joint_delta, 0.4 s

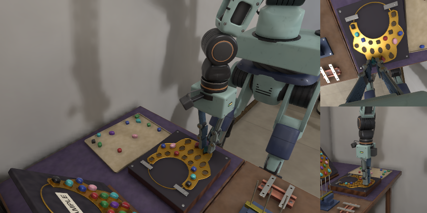R joints -23 45 -24 124 52 22 -45, 416 7 61, 0 0 -100, 0 -100 0, 16. Torso joints 352. Base. Camera 843 246 494, -60 -59 -54, -69 72 -3

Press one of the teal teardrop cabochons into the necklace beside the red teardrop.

R506507506496503495496494 B500500500
